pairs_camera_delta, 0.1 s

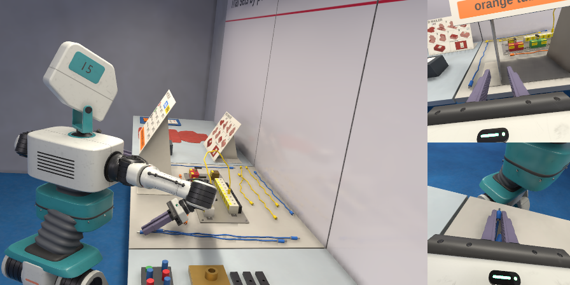R -266 342 1486, -86 49 -15, -32 -28 90, 12. L -473 69 2128, 92 28 27, 20 27 -94, 44. Base. Camera 752, 11 -96 -25

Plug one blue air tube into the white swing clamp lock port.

R: position x=+4 y=-25 z=-5 rotation rx=+0.0 ry=+0.0 rz=-0.1 grip=-12 | L: position x=+0 y=+0 z=+0 | base forward=+0 left=+0 turn_left=+0.0
